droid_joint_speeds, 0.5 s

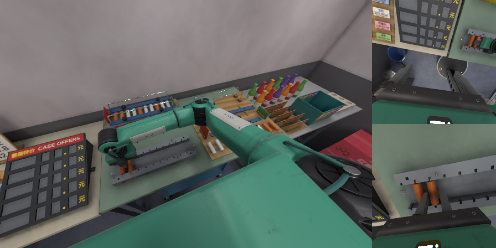R joints 69 1 -91 93 -111 89 94, 451 138 888, 1 1 -100, -2 -100 -1, 29. L joints 19 104 -1 132 112 -94 41, 352 414 1173, 0 0 -100, 0 -100 0, 110. Torso joints 689. Base. Head -22 50. Camera 126 -26 1476, 59 -24 -77, -37 -93 0

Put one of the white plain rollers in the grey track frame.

[0.06, 0.43, 0.06, 0.52, 0.07, 0.09, 0.06, 0.69, 0.01, 0.00, -0.01, 0.00, 0.00, 0.00, 0.00, 0.00, 0.000, 0.000, 0.000, 0.000, 0.00, 0.00]
